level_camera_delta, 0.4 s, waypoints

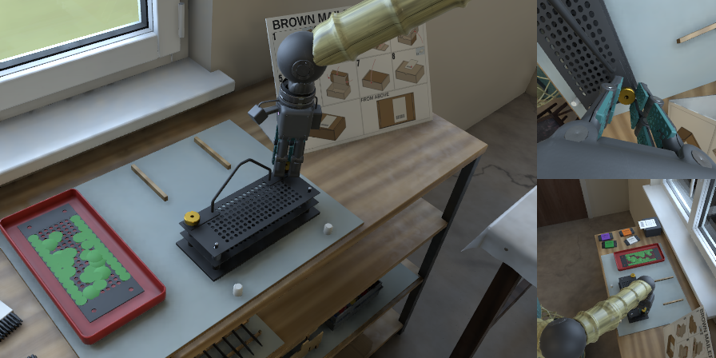R 101 706 849, -1 100 0, -5 0 100, 24. Base. Camera 798, 6 66 75, 100 -9 0

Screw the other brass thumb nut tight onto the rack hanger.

R500499500499603499490 B500500500
